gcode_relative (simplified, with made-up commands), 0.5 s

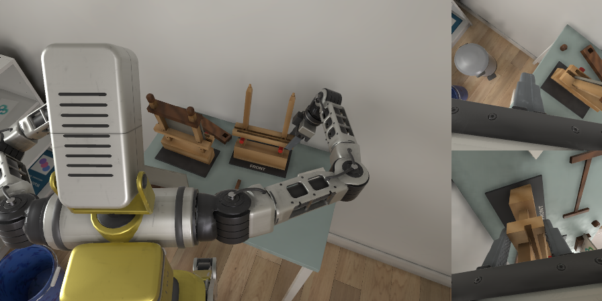R 442 -439 137, 0 40 -92, -94 31 14, 50. L 488 151 248, 49 0 -87, 0 -100 0, 0. Base. Camera -237 -212 1006, 59 0 -80, -2 -100 -1

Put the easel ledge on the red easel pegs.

T1 G91 G1 X-0.7 Y0.8 Z-3.3 A0.0 B0.3 C0.2 S70.3
